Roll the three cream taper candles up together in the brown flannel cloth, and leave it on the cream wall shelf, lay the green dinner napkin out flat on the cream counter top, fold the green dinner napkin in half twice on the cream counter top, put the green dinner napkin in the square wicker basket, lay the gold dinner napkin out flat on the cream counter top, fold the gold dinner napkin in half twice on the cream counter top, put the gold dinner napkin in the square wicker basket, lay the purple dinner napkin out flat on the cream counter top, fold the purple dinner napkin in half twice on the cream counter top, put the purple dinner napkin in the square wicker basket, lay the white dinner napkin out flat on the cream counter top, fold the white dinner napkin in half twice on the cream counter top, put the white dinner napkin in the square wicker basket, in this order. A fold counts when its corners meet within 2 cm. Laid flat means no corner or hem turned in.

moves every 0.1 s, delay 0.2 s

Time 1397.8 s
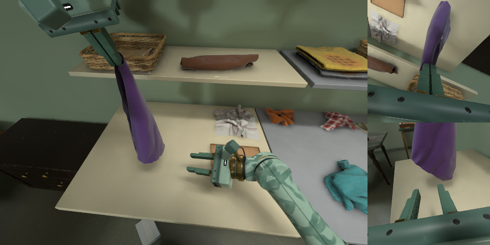C546 R502609309413537532528483594035e587613235 L460537328512593536402516492002e388512292 E506546

L500498501495485495500
L500498501496485495500
L500498500496486495500
L501499500496487496500
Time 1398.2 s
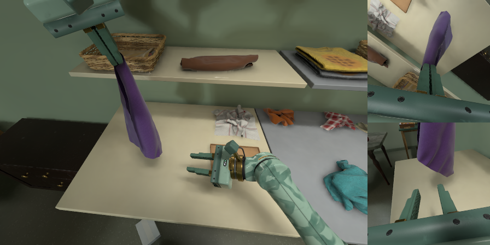C546 R501610309413537532528483594035e586614234 L460536329511594531408522468002e390509292 E506546

L501499501496488496500
L501499500496489496500
L500499500497489497500
L500499500498490497500
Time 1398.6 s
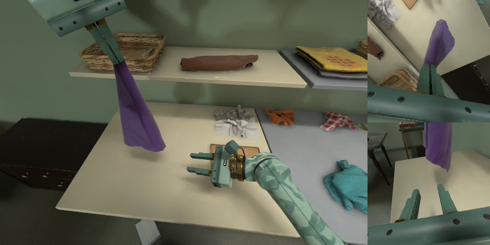C546 R502610309413537532528483594035e586614234 L461536329511595527418525449002e390507291 E506546

L500499499498492498500
L500499499498496499500
hold
hold
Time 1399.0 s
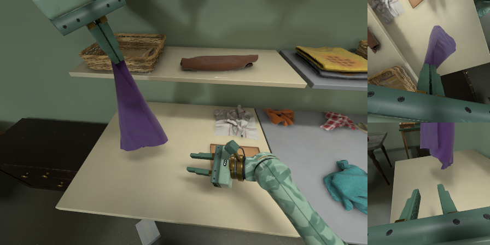C546 R502610309413537532528483594035e587614234 L461536329511596525427525436002e391505290 E506546

hold
hold
hold
hold
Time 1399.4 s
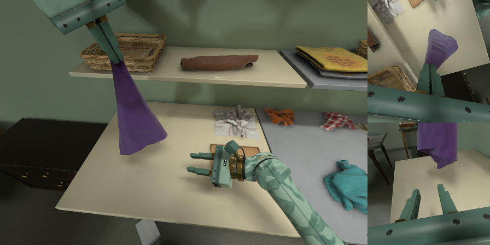C546 R502610309413537532528483594035e587614234 L461536329512596524428525435002e391505290 E506546

hold
hold
hold
hold
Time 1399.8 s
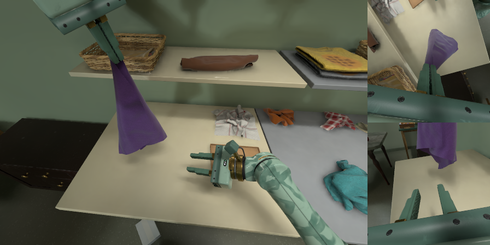C546 R502610309413537532528483594035e587614234 L461536329512596524428525435002e391505290 E506546

hold
hold
hold
hold
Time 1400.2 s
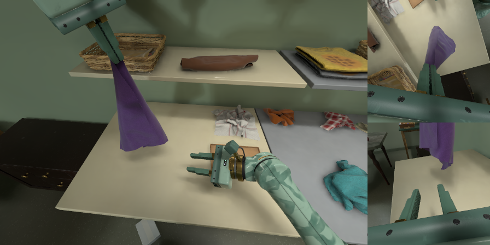C546 R502610309413537532528483594035e587614234 L461536329512596524428525435002e391505290 E506546

hold
hold
hold
hold
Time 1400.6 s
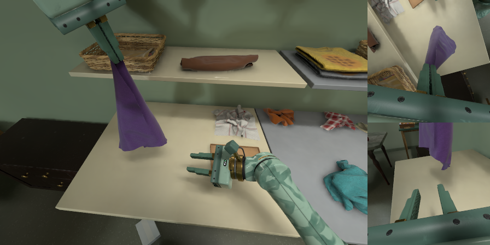C546 R502610309413537532528483594035e587614234 L461536329512596524428525435002e391505290 E506546

hold
hold
hold
hold
